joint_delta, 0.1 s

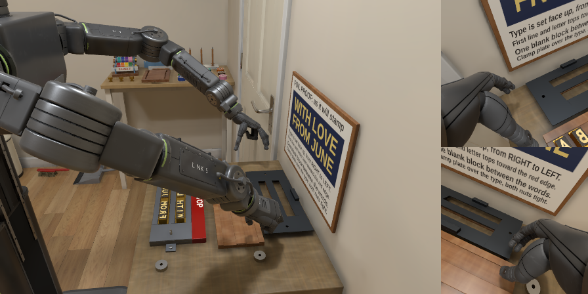R joints 90 42 -129 81 62 -14 78, 615 -212 54, -1 37 -93, 100 -5 -3, 32, tips 13 17 105, 20 61 105, 6 61 105, -8 34 55, -18 33 50. L joints 83 31 -112 72 69 -23 68, 656 113 79, -1 -40 -92, -100 0 1, 81, tips 13 11 103, 20 -89 104, 5 -90 105, -8 -34 55, -18 -33 50. Torso joints 855. Base. Camera 462 -766 555, 9 88 -47, 99 -11 0

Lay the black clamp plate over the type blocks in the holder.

R440483581376838507141499t500499500i500500500m500500500r500500500l500500500 L472457509430544525476500t500500500i500500500m500500500r500500500l500500500 T501 B500500500
